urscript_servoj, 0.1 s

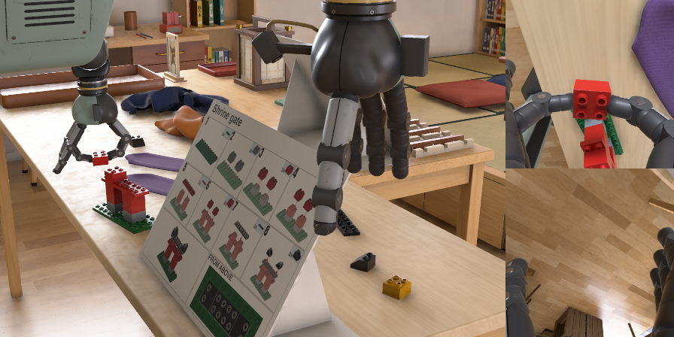R joints 39 137 -54 140 -60 18 75, 201 -503 1115, 1 -1 -100, 82 58 0, 126, tips 0 -75 145, 23 74 147, 0 74 147, -23 74 147. L joints 65 92 -106 122 -52 -20 -80, 272 444 857, 1 0 -100, 97 -23 1, 26, tips 0 23 128, 23 -79 145, 0 -20 130, -23 -88 141. Torso joints 836. Base. Camera -175 -981 1336, 47 82 -32, 87 -50 -1
servoj([0.6821, 2.3843, -0.9473, 2.4457, -1.0395, 0.3074, 1.3067]) # right
rq_move(0) # right
set_thumb([0.000, -0.075, 0.145]) # right
set_index([0.023, 0.074, 0.147]) # right
set_middle([0.000, 0.074, 0.147]) # right
set_ring([-0.023, 0.074, 0.147]) # right
servoj([1.1308, 1.5989, -1.8572, 2.1265, -0.9045, -0.3488, -1.3961]) # left
rq_move(203) # left
set_thumb([0.000, 0.023, 0.128]) # left
set_index([0.023, -0.079, 0.145]) # left
set_middle([0.000, -0.020, 0.130]) # left
set_ring([-0.023, -0.088, 0.141]) # left
set_torso([0.836])
set_base([0.000, 0.000, 0.0000])

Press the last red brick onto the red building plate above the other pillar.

servoj([1.1558, 1.5261, -1.7989, 2.2722, -1.0558, -0.4116, -1.0741]) # left
rq_move(233) # left
set_thumb([0.000, 0.012, 0.123]) # left
set_middle([0.000, -0.001, 0.120]) # left
set_ring([-0.023, -0.089, 0.140]) # left
